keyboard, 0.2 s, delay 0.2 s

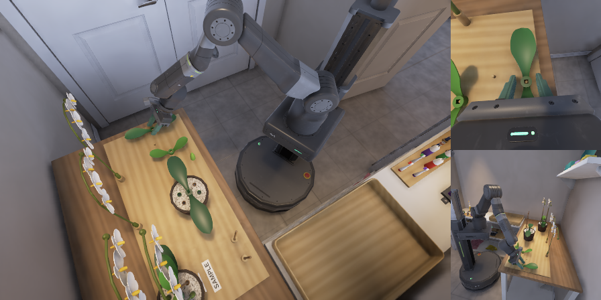R -311 845 538, -57 76 -31, -48 0 88, 42. Base. Camera 874, 2 89 45, 100 -2 0

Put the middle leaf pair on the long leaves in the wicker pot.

> x42
